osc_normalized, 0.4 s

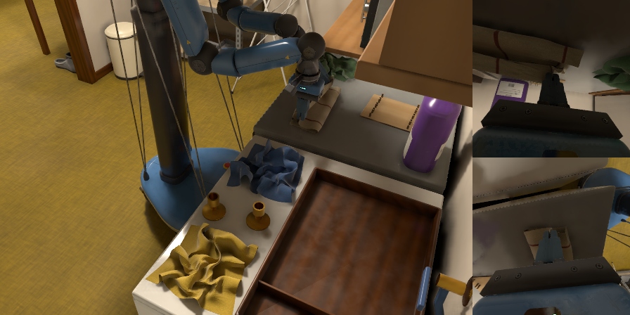R 496 -138 901, 0 0 -100, -100 1 0, 2. L 501 83 907, 71 -1 -71, 1 100 0, 2. Base. Camera 757 -1108 1610, -33 66 -67, 89 45 0

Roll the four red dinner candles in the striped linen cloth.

[-0.010, 0.001, 0.005, 0.000, 0.000, 0.000, 0.94, -0.010, 0.000, -0.002, 0.000, 0.000, 0.000, 0.94, 0.000, 0.000, 0.000]
